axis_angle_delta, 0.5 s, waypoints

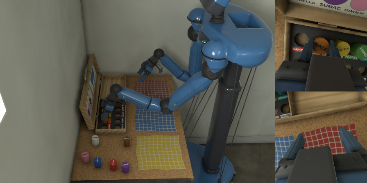R 436 -251 959, 57 0 -82, 0 -100 0, 94. L 677 82 885, 38 0 -93, 0 -100 0, 39. Base. Camera 513 1513 2154, -3 -80 -60, -100 3 1

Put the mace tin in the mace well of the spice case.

right position: 0.0 0.0 0.0
left position: -0.1 0.0 -0.7; rotation: -0.28 -0.73 0.62 0.1; gripper: 3.5
base: 0.0 0.0 0.0
